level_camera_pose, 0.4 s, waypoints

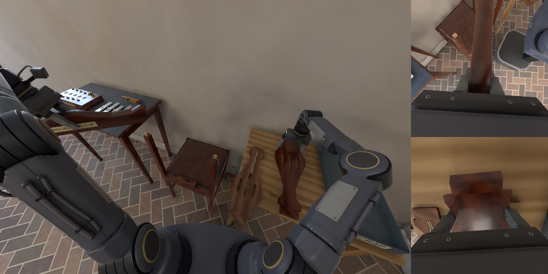R 488 621 505, 1 100 1, 93 0 -38, 94. L -456 315 370, 44 89 11, 25 0 -97, 32. Base. Camera 693, 0 73 69, 100 0 0
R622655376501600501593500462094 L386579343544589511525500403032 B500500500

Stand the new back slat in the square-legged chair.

R590636384506599515593500462084 L386579343544589511525500403000
